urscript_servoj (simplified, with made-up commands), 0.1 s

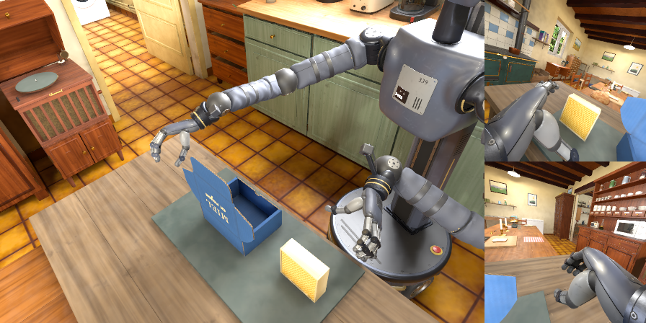R joints 72 19 -50 53 28 -38 62, 857 -164 158, 55 40 -74, 83 -37 42, 42, tips 15 18 124, 21 75 125, 4 76 125, -12 76 122, -27 78 109. L joints 30 40 -47 128 -29 -96 129, 563 240 112, 90 -11 -43, -25 -92 -29, 96, tips 15 36 106, 21 -130 107, 4 -131 108, -13 -131 105, -30 -124 85. Torso joints 572. Base. Camera 902 574 766, -26 -69 -68, -90 42 -9
right: servoj([1.2522, 0.3310, -0.8678, 0.9171, 0.4815, -0.6601, 1.0888])
right: rq_move(143)
right: set_thumb([0.015, 0.018, 0.124])
right: set_index([0.021, 0.075, 0.125])
right: set_middle([0.004, 0.076, 0.125])
right: set_ring([-0.012, 0.076, 0.122])
right: set_little([-0.027, 0.078, 0.109])
left: servoj([0.5231, 0.6958, -0.8175, 2.2392, -0.5052, -1.6695, 2.2584])
left: rq_move(0)
left: set_thumb([0.015, 0.036, 0.106])
left: set_index([0.021, -0.130, 0.107])
left: set_middle([0.004, -0.131, 0.108])
left: set_ring([-0.013, -0.131, 0.105])
left: set_little([-0.030, -0.124, 0.085])
set_torso([0.572])
set_base([0.000, 0.000, 0.0000])

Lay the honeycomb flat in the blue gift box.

right: servoj([1.2587, 0.2993, -0.8611, 0.8552, 0.4476, -0.6082, 1.1122])
right: set_thumb([0.015, 0.019, 0.124])
right: set_index([0.021, 0.074, 0.126])
right: set_little([-0.027, 0.077, 0.109])
left: servoj([0.4941, 0.5330, -0.8312, 2.0750, -0.7501, -1.7139, 2.4754])
left: set_little([-0.031, -0.125, 0.083])
